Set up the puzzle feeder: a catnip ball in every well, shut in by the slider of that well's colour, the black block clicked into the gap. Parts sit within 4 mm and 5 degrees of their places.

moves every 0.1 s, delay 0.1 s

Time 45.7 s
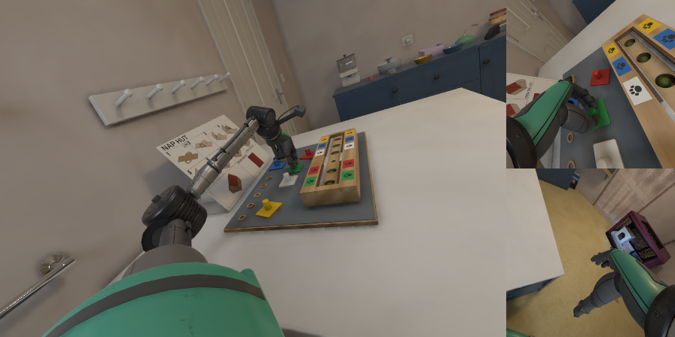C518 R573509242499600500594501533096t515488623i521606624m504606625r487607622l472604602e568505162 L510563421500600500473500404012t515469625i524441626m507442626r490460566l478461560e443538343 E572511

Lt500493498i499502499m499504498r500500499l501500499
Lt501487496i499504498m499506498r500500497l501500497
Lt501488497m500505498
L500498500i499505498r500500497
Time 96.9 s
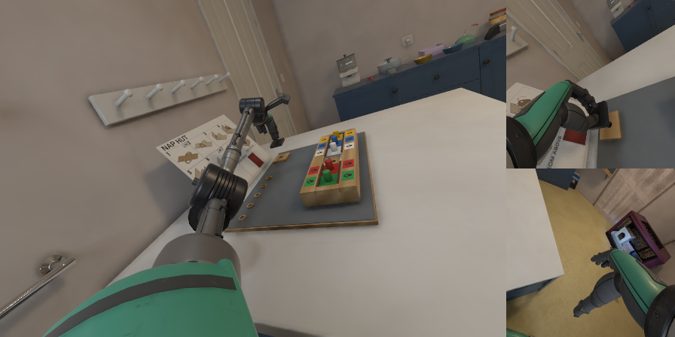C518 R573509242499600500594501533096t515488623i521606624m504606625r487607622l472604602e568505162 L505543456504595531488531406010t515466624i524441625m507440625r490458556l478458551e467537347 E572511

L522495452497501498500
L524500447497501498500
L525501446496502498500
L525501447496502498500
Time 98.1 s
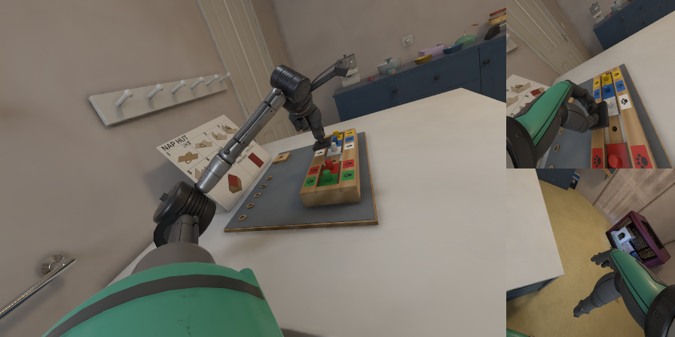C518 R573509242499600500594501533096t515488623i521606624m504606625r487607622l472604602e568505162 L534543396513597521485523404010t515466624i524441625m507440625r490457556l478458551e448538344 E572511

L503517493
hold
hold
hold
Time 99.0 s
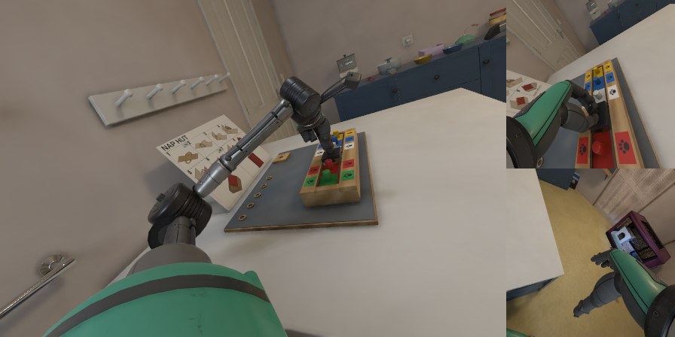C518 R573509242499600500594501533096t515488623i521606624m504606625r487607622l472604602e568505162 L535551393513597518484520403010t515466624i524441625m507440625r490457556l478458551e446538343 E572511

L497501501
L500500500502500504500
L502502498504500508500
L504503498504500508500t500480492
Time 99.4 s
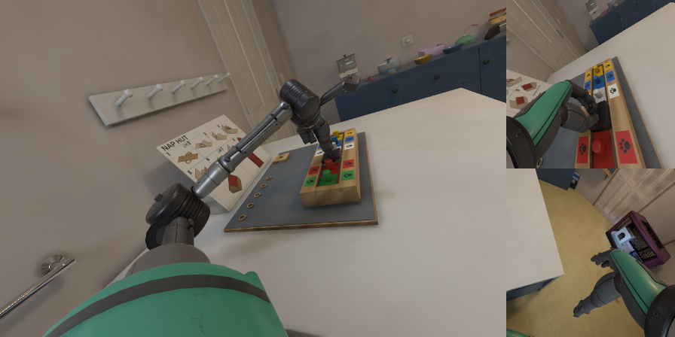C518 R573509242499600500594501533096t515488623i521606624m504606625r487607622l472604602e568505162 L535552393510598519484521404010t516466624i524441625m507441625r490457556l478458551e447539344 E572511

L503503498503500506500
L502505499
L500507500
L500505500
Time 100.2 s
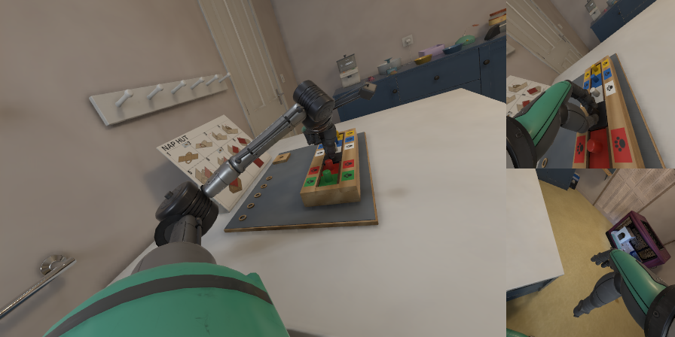C518 R573509242499600500594501533096t515488623i521606624m504606625r487607622l472604602e568505162 L536554393503597523482524404010t515466624i524442625m507441625r490457556l478458551e449539345 E572511

L500506500
L500510500
L499513501
L500517501
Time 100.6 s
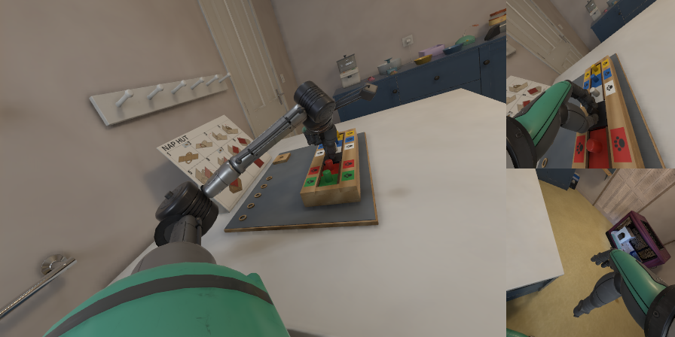C518 R573509242499600500594501533096t515488623i521606624m504606625r487607622l472604602e568505163 L536555393503597524482524405009t515465624i524442625m507440625r490457556l478458551e449539345 E572511

L500519502t503481493
L500522502
L500522503
hold
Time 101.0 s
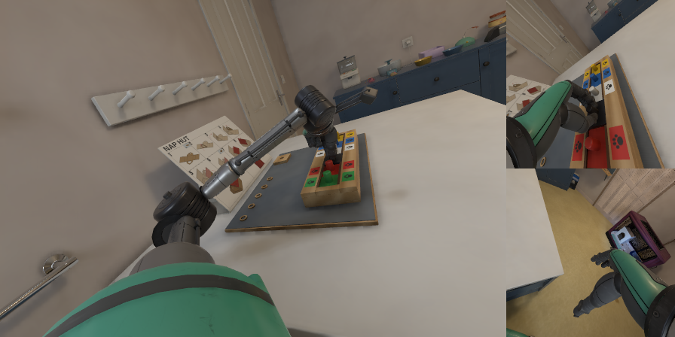C517 R573510242499600500594501533096t515488623i521606624m504606625r487607622l472604602e568506163 L536556393504597525482525405009t515463623i524440626m507439626r490457556l478458551e448539345 E572511

hold
L501514504
L501507504
L501500504
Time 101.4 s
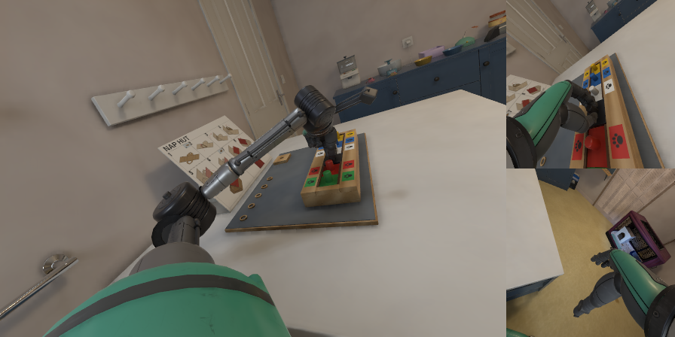C517 R573510242499600500594501533096t515488623i521606624m504606625r487607622l472604602e568506163 L536556393504597524482524405009t515462622i524439626m507438626r490457556l478458551e448539345 E572511

L501495503
L500495502
hold
L499496501t502480493i498508497m499509496
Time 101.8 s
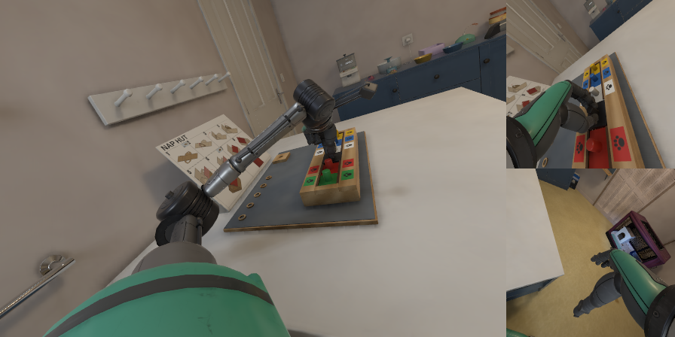C518 R573509242499600500594501533096t515488623i521606624m504606625r487607622l472604602e568505162 L535554392502597523482523404009t515465624i524442626m507440626r490457556l478458551e449539344 E572511

hold
Lt501485495i499506498m499507497
L500497501t501495498i500502499m500502499
L499498501t500501500i500499500m501499500
L499499501t500501500m501498500
L500501501t500501500i500498500m501498500
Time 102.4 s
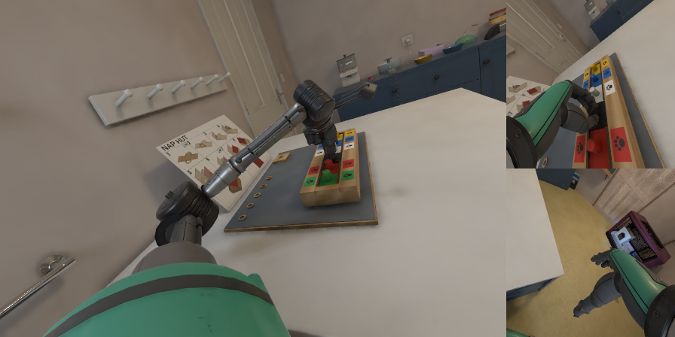C518 R573509242499600500594501533096t515488623i521606624m504606625r487607622l472604602e568505162 L535554392503597523482523404013t515468624i524441626m506440626r490457556l478458551e449539345 E572511

Lt500501500i500497500m500497500
Lt500505500i500493500m500494500r500501501l500501501
Lt500512500i500488500m500489500r500501502
Lt500520500i500485500m500486500r500502506l500501504
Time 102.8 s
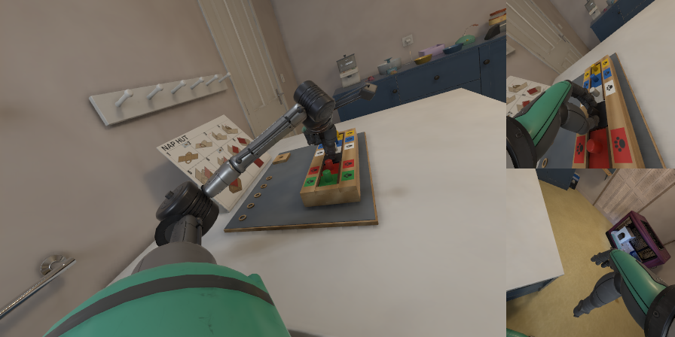C518 R573509242499600500594501533096t515488623i521606624m504606625r487607622l472604602e568505162 L535555393503597523482523404020t515470624i524436626m507435626r490457556l478459551e449539345 E572511

L500499499t500528499i500483500m500483499r500501504l501503505
L500497499t500529498i500487499r500503504l501502506
L500492499t500525498i500492500r500501505l501501504
L500483500t500503500l500499503
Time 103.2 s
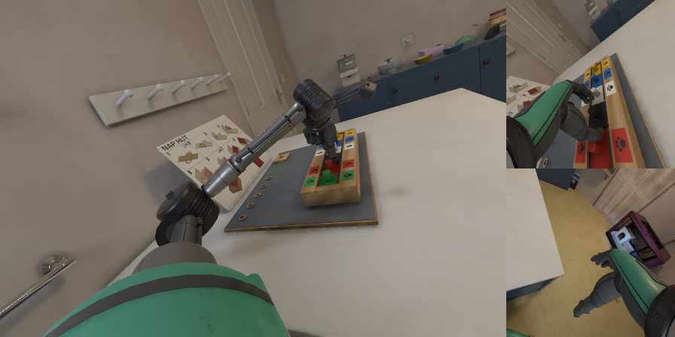C518 R573509242499600500594501533096t515488623i521606624m504606625r487607622l472604602e568505162 L535553393503597523482523404069t515501622i524416625m507417625r490460562l479461557e450539345 E572511

L500472500t500492502l500500502
L500463499t500488502r500500502
L500458500r500500501
L500457500
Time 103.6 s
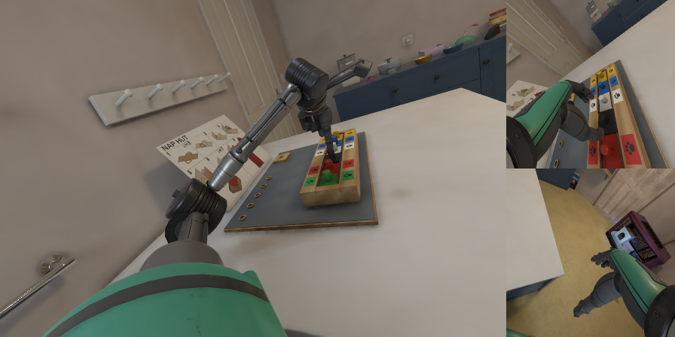C518 R573509242499600500594501533096t515488623i521606624m504606625r487607622l472604602e568505162 L535542392503597523482523404063t515493624i524415626m507416625r490460566l478461559e454540346 E572511

L500458500
L500461500
L500470500e518492501
L500479500
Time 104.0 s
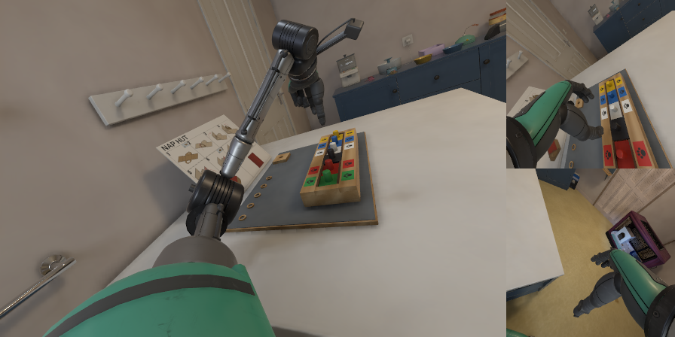C518 R573509242499600500594501533096t515488623i521606624m504606625r487607622l472604602e568505162 L535525393503597523482523404061t515491624i524415626m507416625r490460566l478461559e464539347 E572511

L499489500
hold
hold
hold
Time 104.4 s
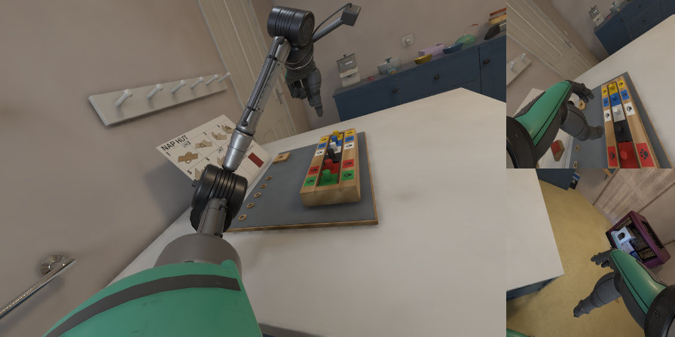C518 R573509242499600500594501533096t515488623i521606624m504606625r487607622l472604602e568505162 L535521393503597523482523404061t515491624i524415626m507416625r490460566l478461559e467537347 E572511

hold
hold
hold
hold
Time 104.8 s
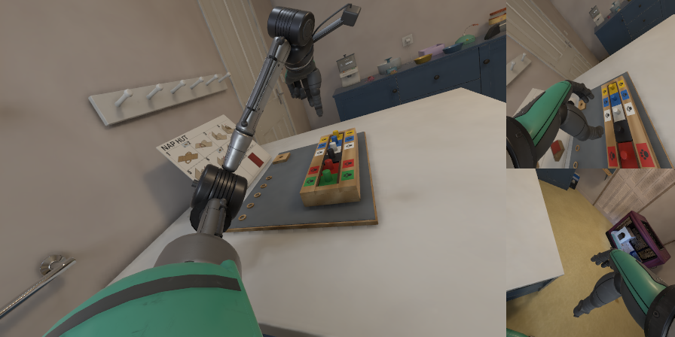C518 R573509242499600500594501533096t515488623i521606624m504606625r487607622l472604602e568505162 L535521393503597523482523404061t515491624i524415626m507416625r490460566l478461559e467537347 E572511

hold
hold
hold
hold
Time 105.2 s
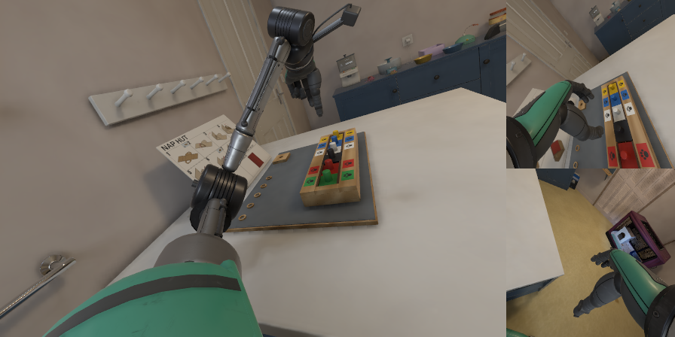C518 R573509242499600500594501533096t515488623i521606624m504606625r487607622l472604602e568505162 L535521393503597523482523404061t515491624i524415626m507416625r490460566l478461559e467537347 E572511

done
